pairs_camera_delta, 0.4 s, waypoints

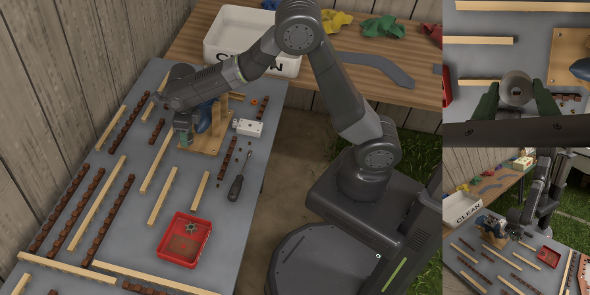R -108 -32 1298, 0 67 74, 17 -73 66, 45. Base. Camera 1115, 0 -67 -74

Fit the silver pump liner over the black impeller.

position x=+17 y=-108 z=-26 rotation rx=-0.1 ry=+23.0 rz=+25.4 grip=-6
